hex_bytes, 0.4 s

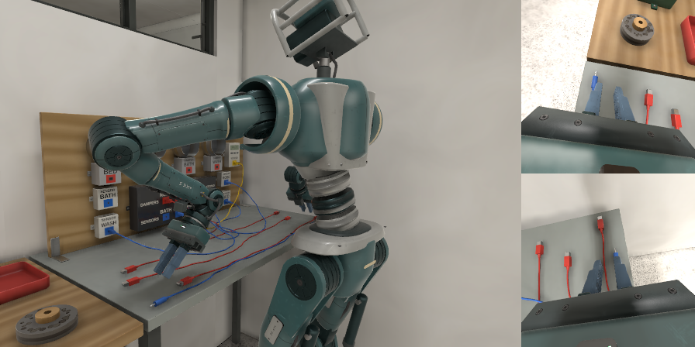R 202 312 1321, 34 75 56, 85 0 -52, 22. L -220 328 726, -42 71 -56, -80 0 60, 22. Base. Camera 1188, 0 13 99, 100 -2 0

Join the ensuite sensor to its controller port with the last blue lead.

7E38A59817BB81685DCDB8606D691185680E7A2CCB800800800
